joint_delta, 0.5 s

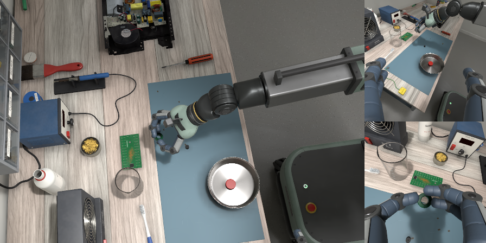R joints -3 84 176 3 -36 71, 823 -124 120, 74 6 -67, 26 -94 20, 12, tips 0 -18 130, 12 6 130, -12 16 131. L joints 28 96 123 59 -99 10, 604 228 276, 31 -80 -52, -89 -43 13, 126, tips 0 75 145, 12 -74 147, -12 -74 147. Torso joints 701. Camera 774 231 1121, -3 -36 -93, -99 13 -2

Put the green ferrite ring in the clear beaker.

R440490579492578499488t500502499i500500499m500496498
